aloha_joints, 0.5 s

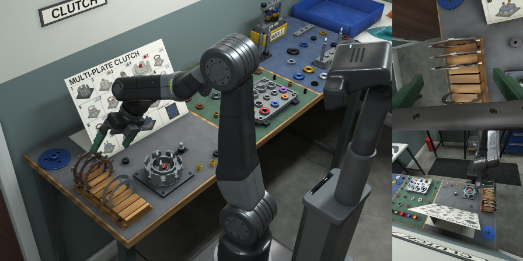R joints -9 19 95 27 47 -1, 522 85 1026, 31 38 -87, -2 -91 -40, 110. Torso joints 434. Base. Camera -395 713 1945, 53 -58 -62, -73 -69 2
[-0.152, 0.326, 1.657, 0.463, 0.822, -0.018, 1.00, 0.434, 0.000, 0.000, 0.000]

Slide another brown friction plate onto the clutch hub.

[-0.200, 0.354, 1.690, 0.461, 0.717, -0.034, 1.00, 0.434, 0.000, 0.000, 0.000]
